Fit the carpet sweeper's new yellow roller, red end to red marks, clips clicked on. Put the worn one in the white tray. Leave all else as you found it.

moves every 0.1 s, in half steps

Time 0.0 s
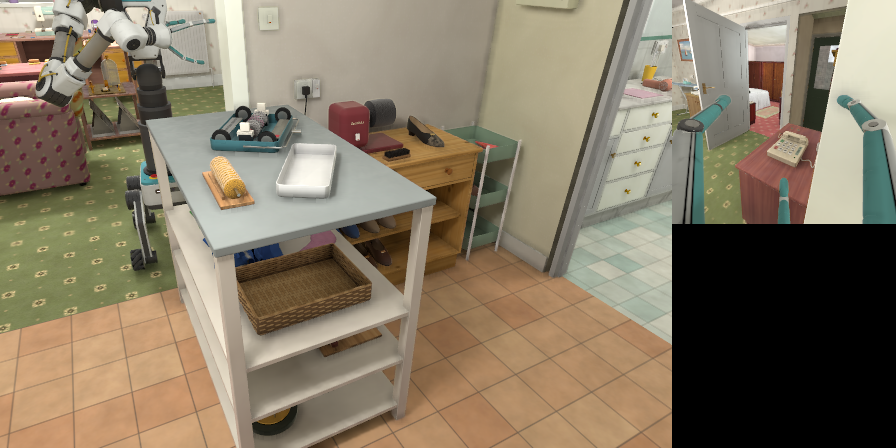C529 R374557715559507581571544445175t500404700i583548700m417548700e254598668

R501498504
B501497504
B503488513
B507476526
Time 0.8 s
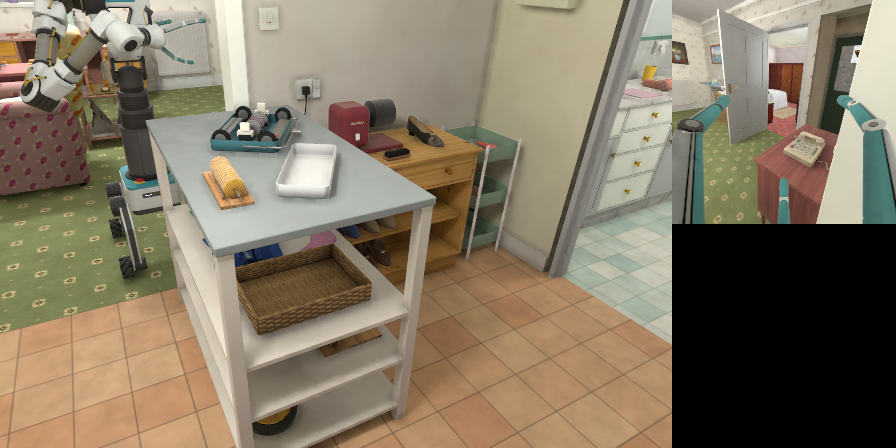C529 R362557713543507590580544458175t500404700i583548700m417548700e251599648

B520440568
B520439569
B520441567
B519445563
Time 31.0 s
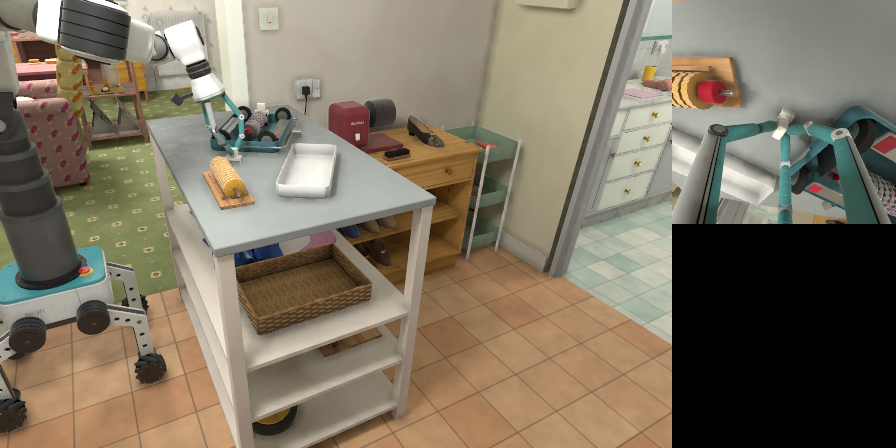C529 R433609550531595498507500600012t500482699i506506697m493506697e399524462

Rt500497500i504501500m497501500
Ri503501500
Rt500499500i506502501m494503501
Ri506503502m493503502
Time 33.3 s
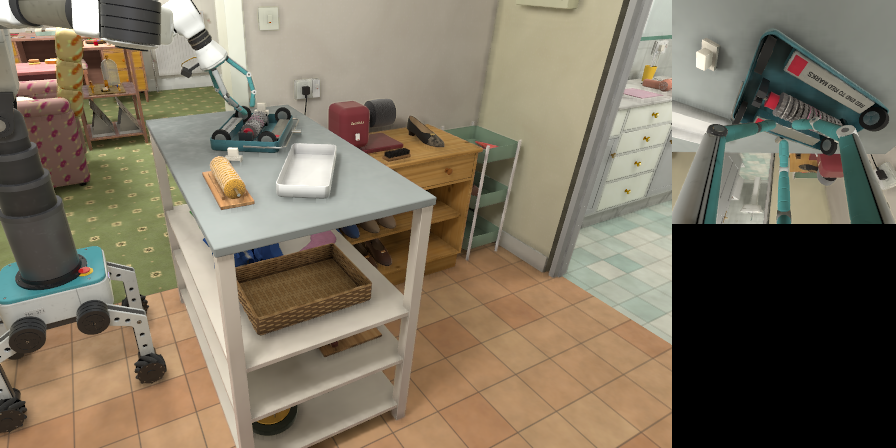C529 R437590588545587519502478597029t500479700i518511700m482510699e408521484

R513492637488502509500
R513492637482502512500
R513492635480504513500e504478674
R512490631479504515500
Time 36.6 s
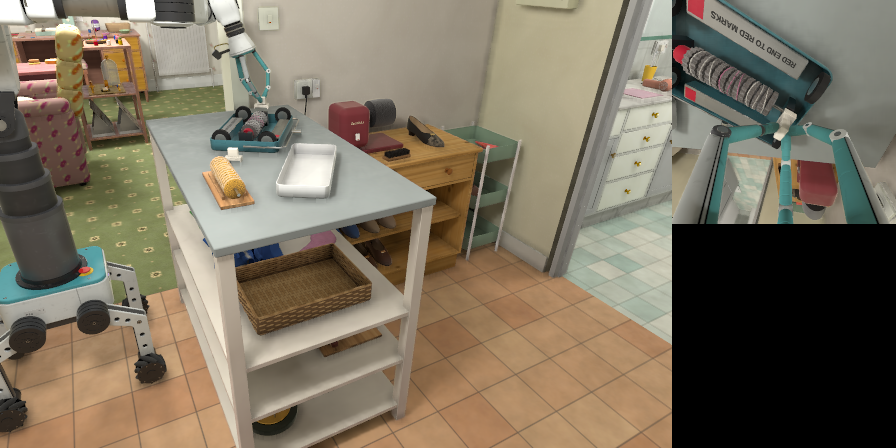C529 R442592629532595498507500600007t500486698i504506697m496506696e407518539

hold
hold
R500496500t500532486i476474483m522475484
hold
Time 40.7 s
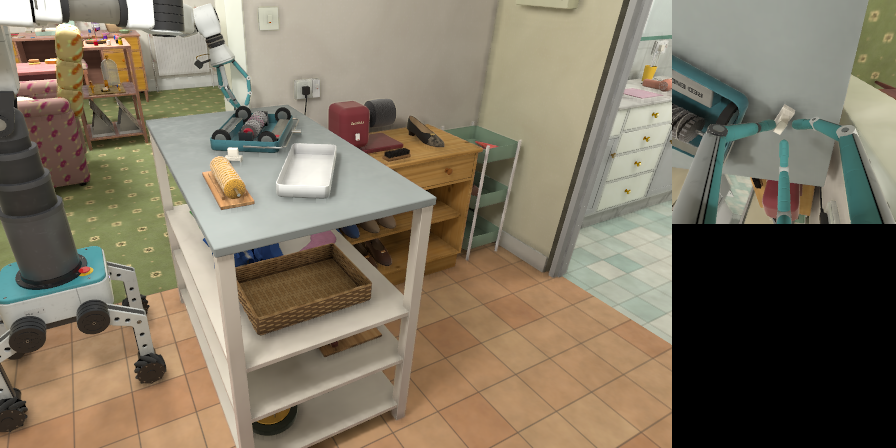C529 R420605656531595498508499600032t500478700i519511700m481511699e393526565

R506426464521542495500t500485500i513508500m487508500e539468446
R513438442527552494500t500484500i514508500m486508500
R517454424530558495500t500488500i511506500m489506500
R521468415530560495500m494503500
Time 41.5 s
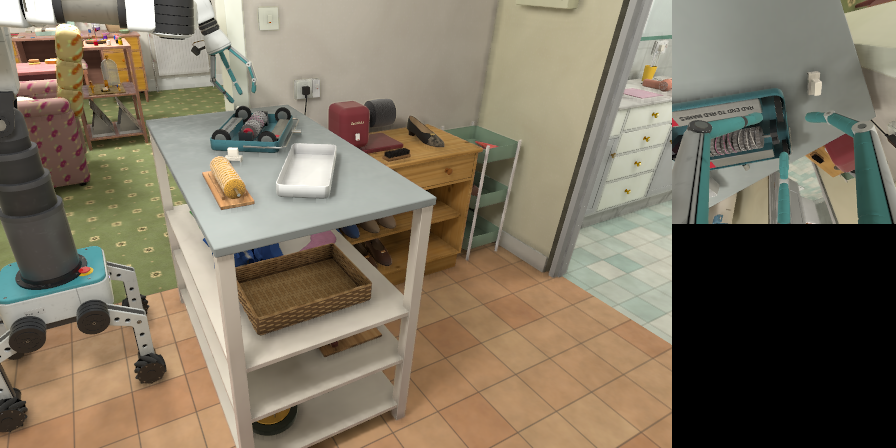C529 R426591633537593505565470570075t500456700i538522700m462522699e407525537

R522498411522564499500
R523498413522564499500
R523500413520564499500
R523498413518564500500
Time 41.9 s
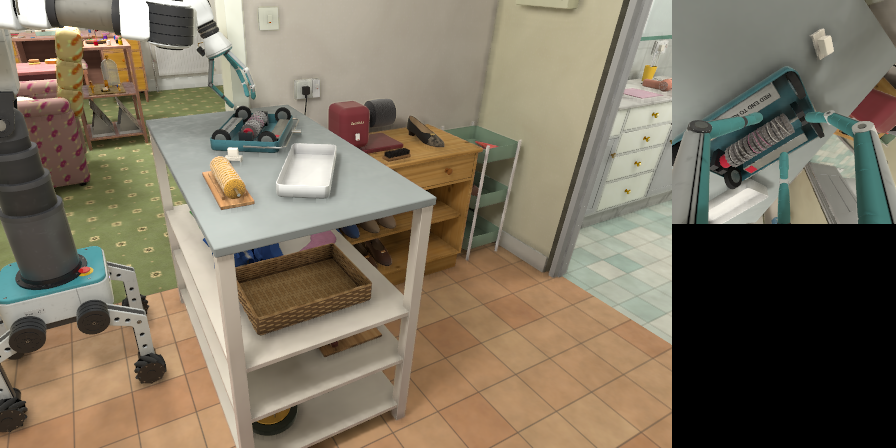C529 R431591617540592504585462537075t500456700i538522700m462522699e410528523

R521498413518566498500e504518437
R520496419518566498500e503514442
R516498437514554497500
R510498463508534498500
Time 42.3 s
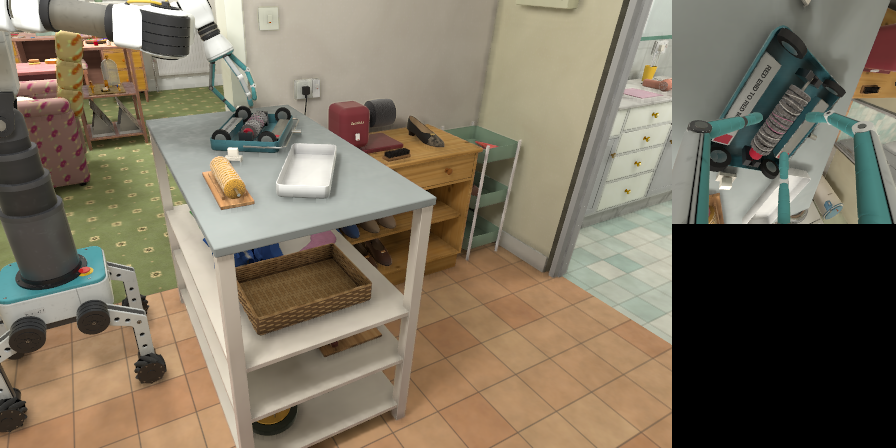C529 R435591603541591498591459499075t500456700i538522700m462522699e411531513

R503498485
hold
hold
hold
R509522502
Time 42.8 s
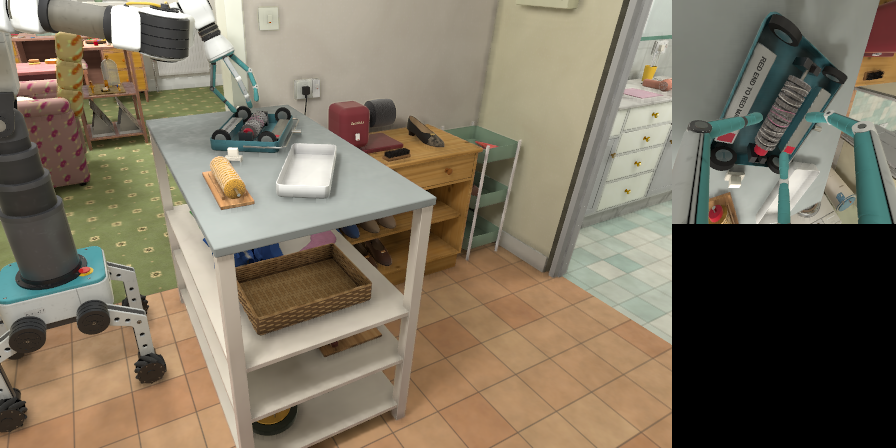C529 R435591601541591497591459493075t500456700i538522700m462522699e410531512

R521548501498500500500
R527562500
R527558500
R520546499500498500500
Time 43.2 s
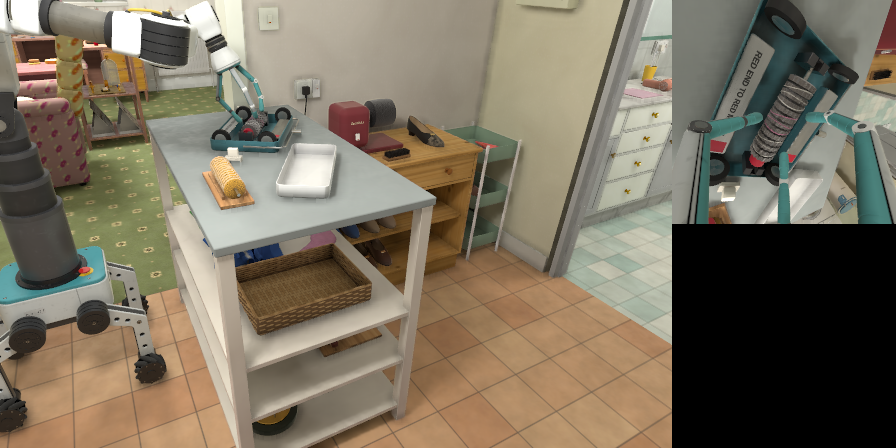C529 R440600600540591496591459493075t500456700i538522700m462522699e410535512

R515538501
R508524500
Re500500498
hold
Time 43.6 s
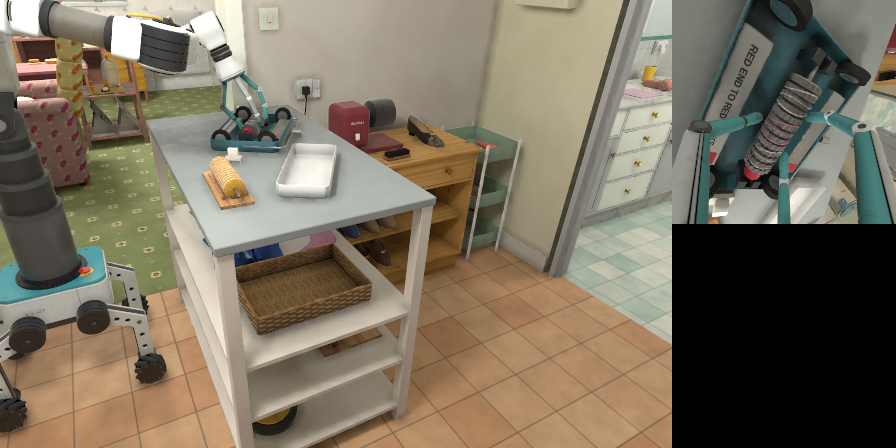C529 R442606600540591496591460494075t500456700i538522700m462522699e409538512

Rt500503500i497499500m502499500
Rt500509500i493496500m507496500
Rt500512500i490494500m510494500
Rt500512500i490494500m510494500
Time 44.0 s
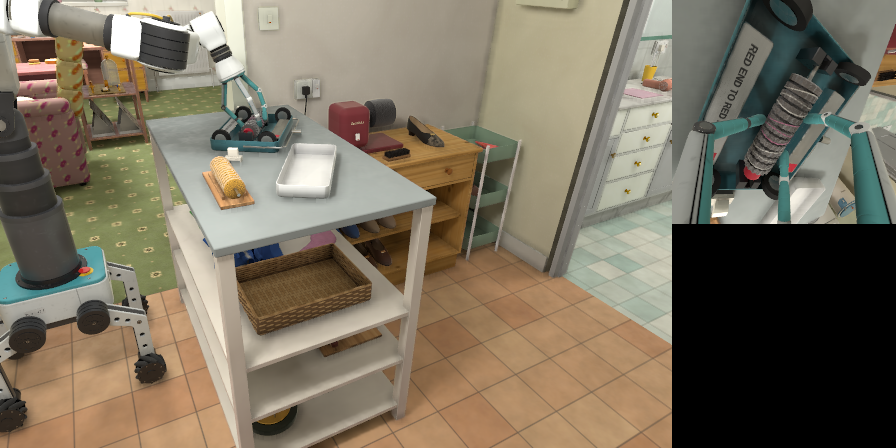C529 R442606600540591496591459494063t500463700i533520700m468520700e409537512

R498498500t500499500i490493500m498500500
Rt500502499i494495499m500498499
Rt500516496i487489496m516489496
Rt500529492i472481489m532480490
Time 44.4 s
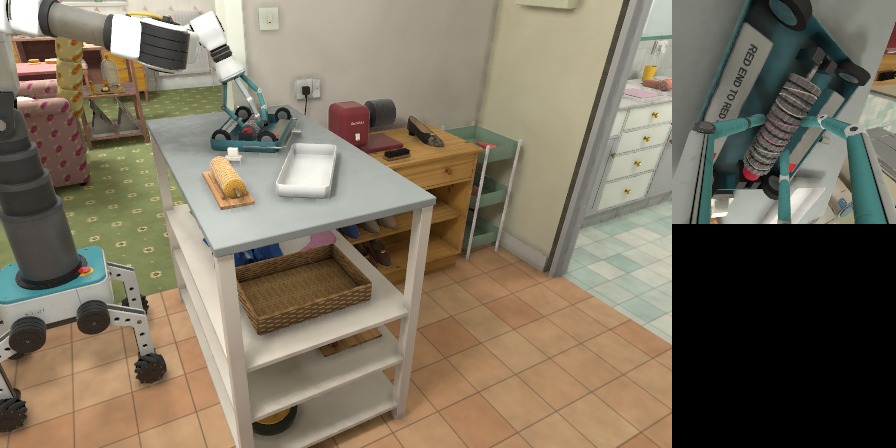C529 R442606600540591497591459494057t500462700i526518700m471518699e409537511

Rt500539488i461474482m540475484
R498498500t500539488i469474485m528475487
R498498500t500537489i484473490m514474491
R498500500i493472493m507472493
Ri494471493m506472493
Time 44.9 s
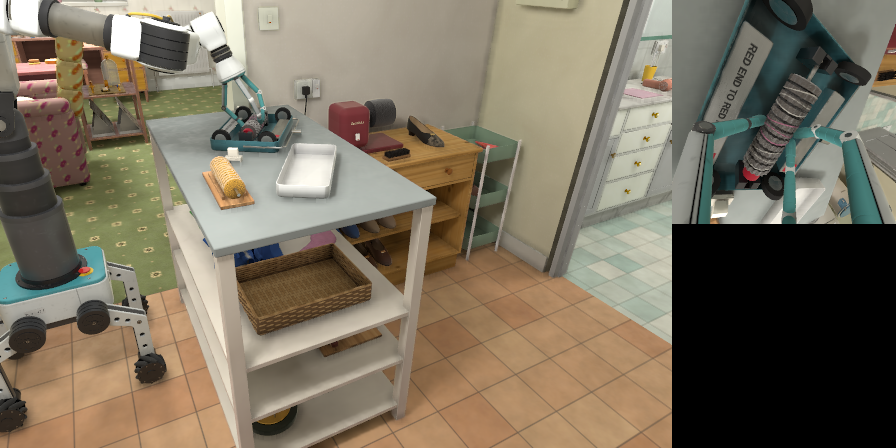C529 R442606600541591497591459494037t500463699i507517695m491517695e409537511

R498502500i495471493m505471493
Ri497470494m504471494
R498502500t500538488i498470494m502470494
Ri499469494m501470494
Rt500539488i501469494m500470494
R496502501i502469495m498470495
hold
Ri503469495m497469495
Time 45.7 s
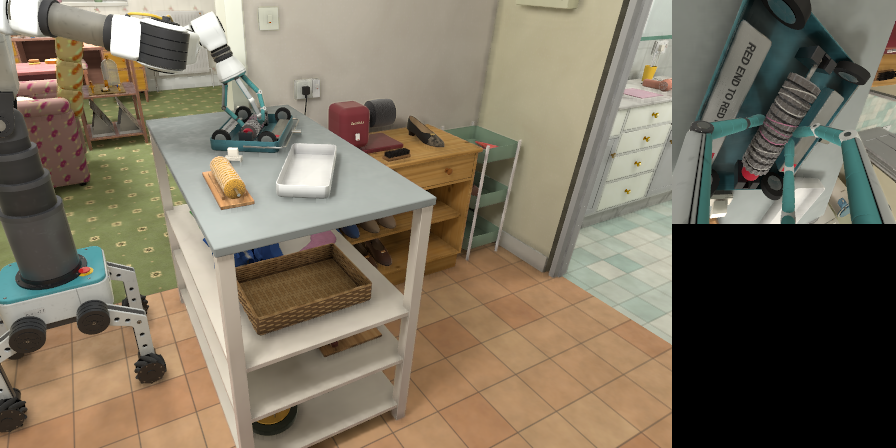C529 R442606600541591497591459494037t500462699i508516695m490516695e409537511

R496490501
R496470501
R502440491503500497500
R509408475508498492500
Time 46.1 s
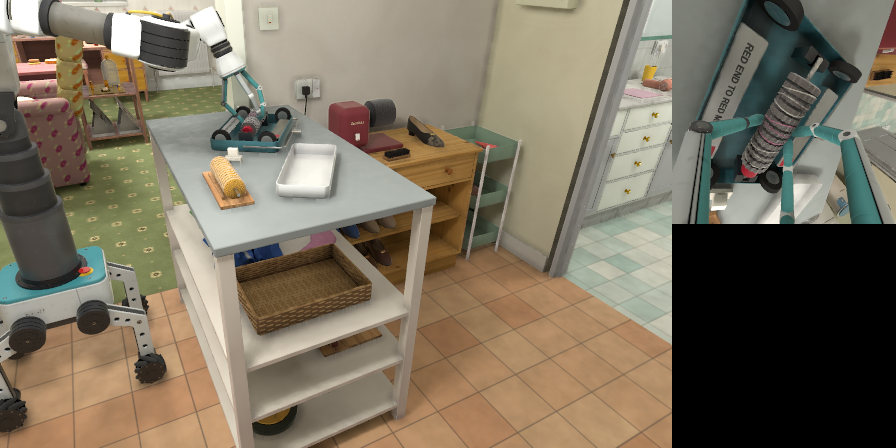C529 R443600600541591498591459493036t500460699i508514695m488513696e410536511

R525404447513498487500e504460421
R546420415512498483500
R564444388512496481500i508472497m503476493
R573466372512494481500
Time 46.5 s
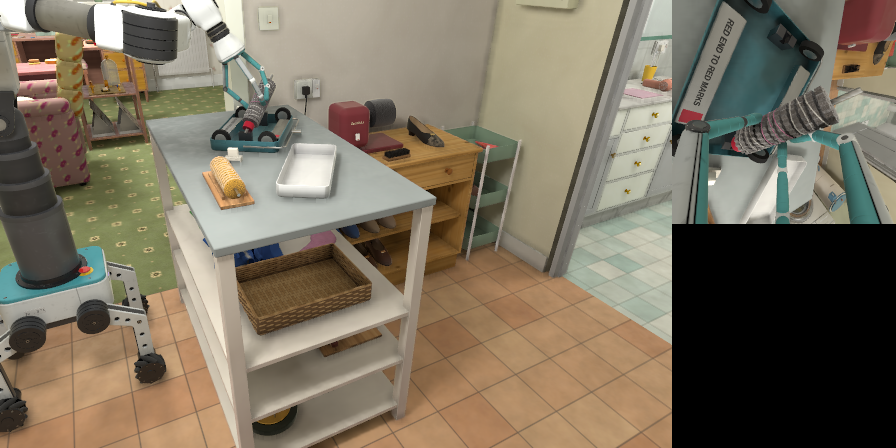C529 R449586591549587509587452489041t500454698i500515693m481505697e409530496

R577486363510494481500t500544489i491478492m529486486e463494349
R593498351507494478500e452494349
R598506350502492483500e447492362
R605510350496494491500i498487497m522490490e451488386
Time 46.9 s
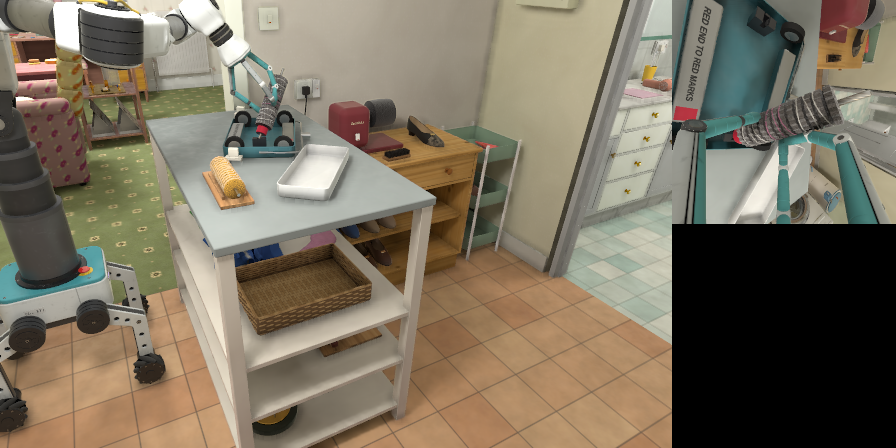C529 R461583572554582518584448485034t500454698i494510689m489506694e403529471

R601512353488494501500e462478418
R604514357481496506500e472476443
R613518359478500509500t500538492i500488498m514496495e484478467
R586502385481498515500t500488507i522507509m479516511e492478483
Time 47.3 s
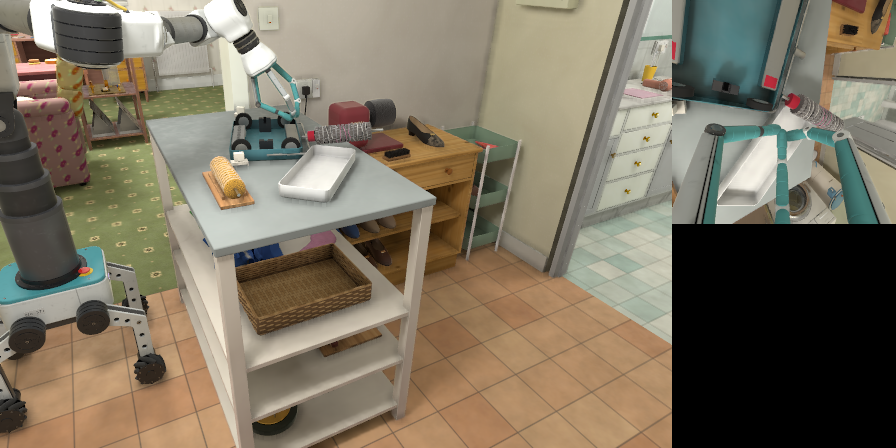C529 R478586547549587512587452490002t500488693i499507691m500497689e397526459

R568492396483500514500
R545496430488500511500i517504506
R523498466
Rm499501500
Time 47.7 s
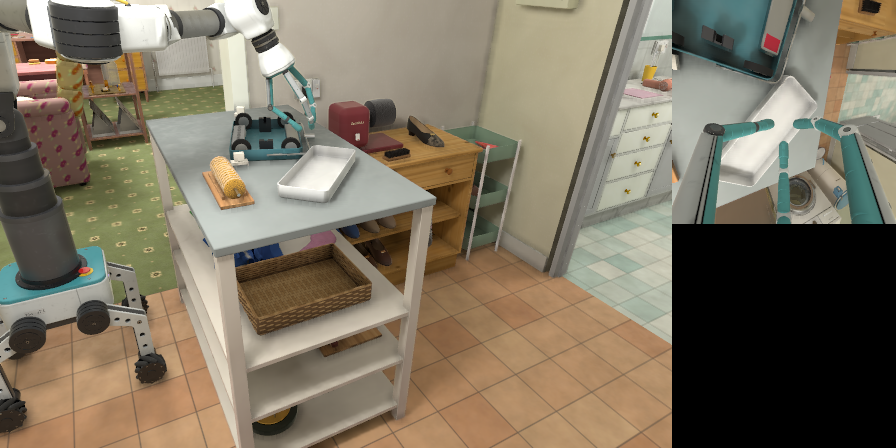C529 R485586536543590507590458493034t500476699i520511699m479511699e397523459

hold
hold
hold
hold
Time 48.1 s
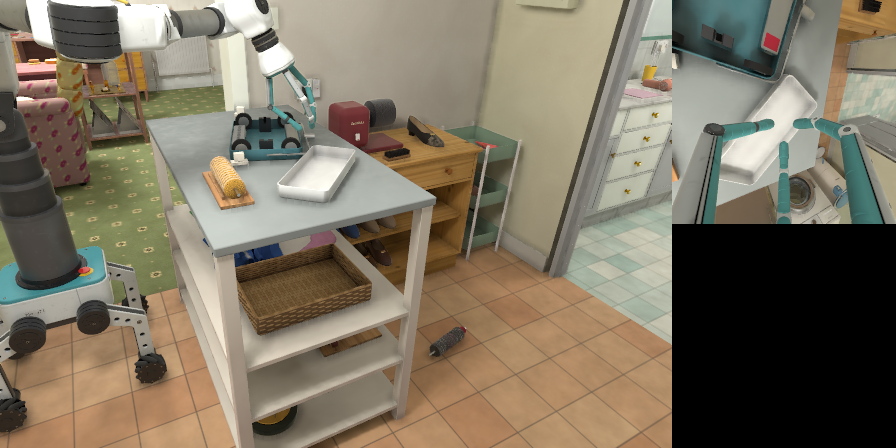C529 R485586536543590507590457493034t500476699i520511699m479512699e397523459

hold
hold
hold
hold
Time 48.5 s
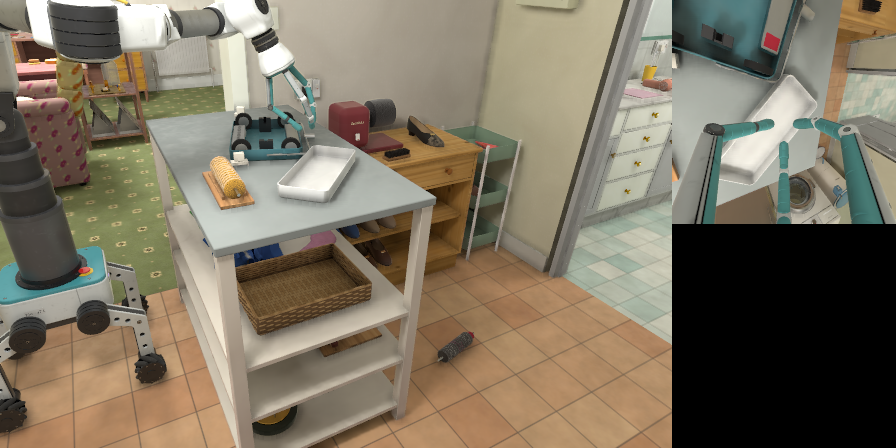C529 R485586536543590507590457493034t500476699i520511699m479512699e397523459

hold
R495482530509514504500t500498500i502501500m499501500
R494468561520528508500t500493500i507504500m494504500
R493454594527540512500t500488500i511507500m489506500
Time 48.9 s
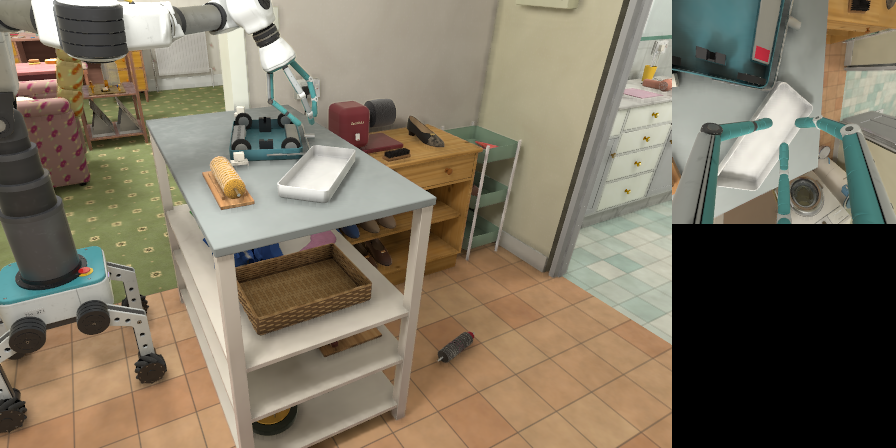C529 R485583542541591509590461481044t500471699i524514699m476514699e399523461

R491450609530544514500t500485500i514508500m486508500
R490444617530544514500t500488500i511507500m489506500
R489442620528544514500i507504500e536488586
R489440620528544516500e533484587
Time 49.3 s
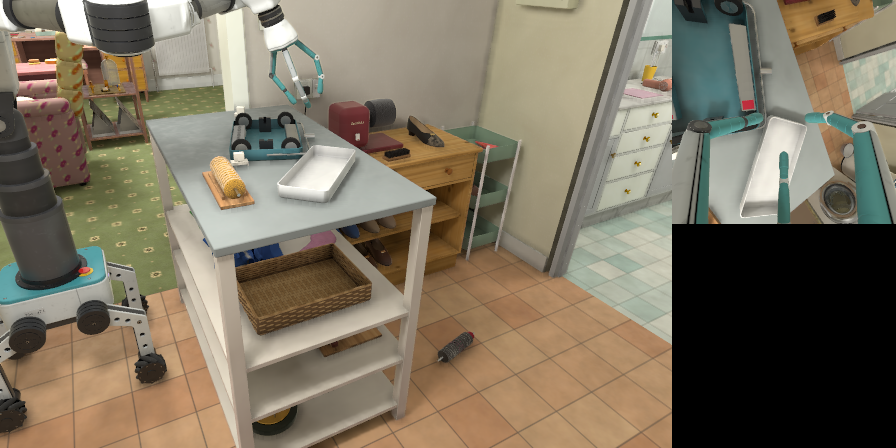C529 R484575562537592514584474452073t500457699i537522699m463521699e405522474

R489440622528544516500m499501500e529482590
R489442620529544518500
R489444620529542518500
R491442619529542518500
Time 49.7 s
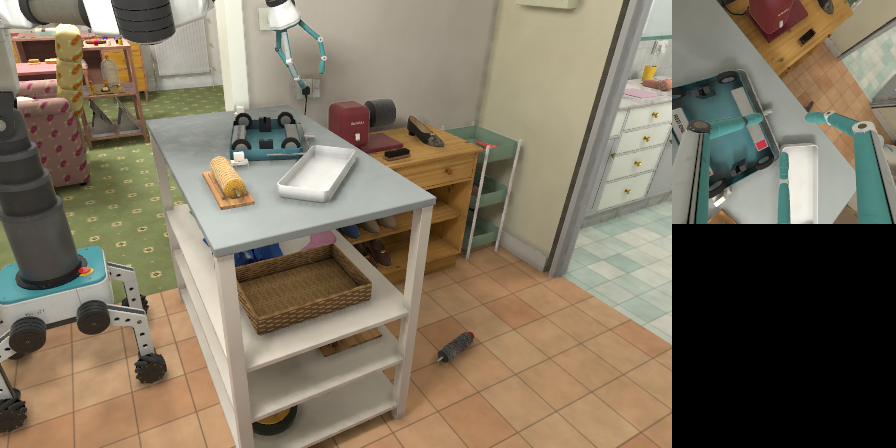C529 R482565583531593521570493429074t500457699i538522699m462522699e410519491

R490444615527542520500
R490448605527542520500
R491458586525540521500e504486569
R492472555518528514500
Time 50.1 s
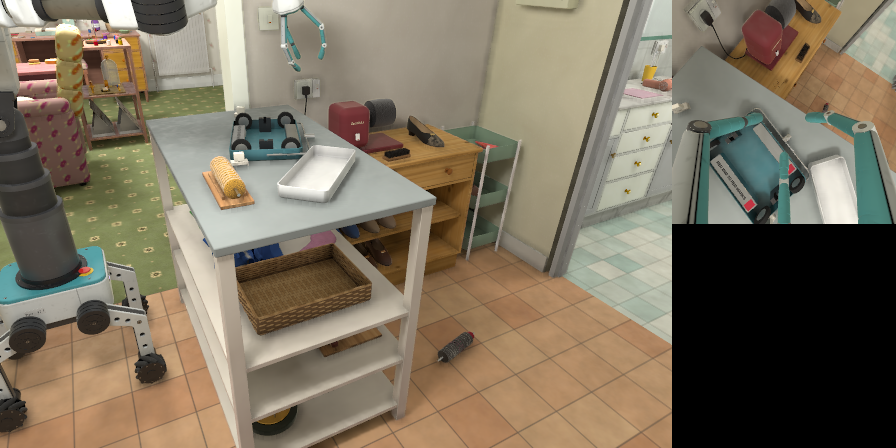C529 R481557600526592529551512415074t500457699i538522699m462522699e412517506

R496484526
hold
R498496500
hold
hold
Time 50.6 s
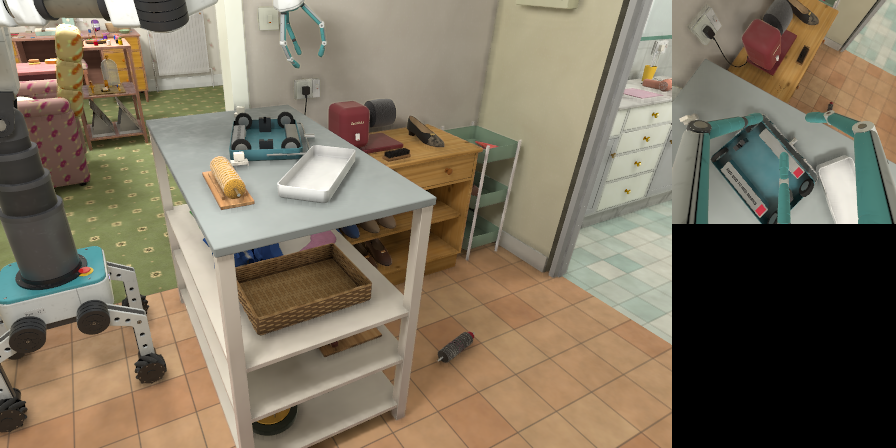C529 R481556602525592530547515413074t500457699i538522699m462522699e412516508

R466522487490480494500
R435546476479458489500
R405568465470442484500
R396574461468436485500e494526438
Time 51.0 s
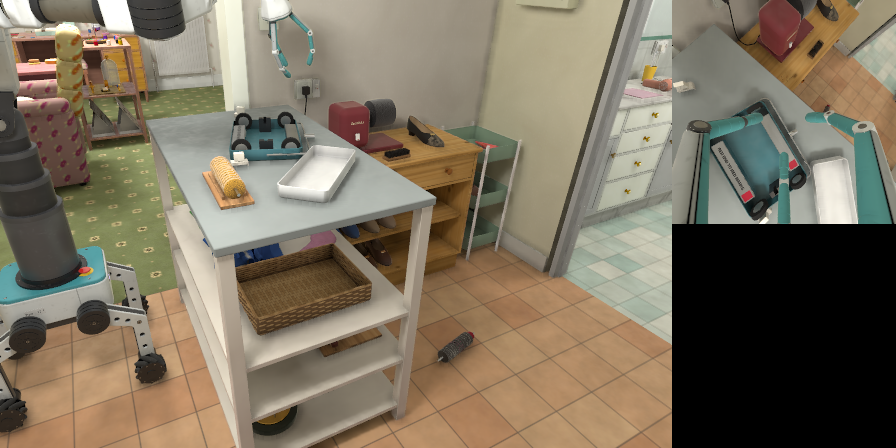C529 R470565598525594525567502426074t500457699i538522699m462522699e411519502

R392578459468436487500e492522440
R392578459467436489500
R392578459468434493500
R392580459468434495500
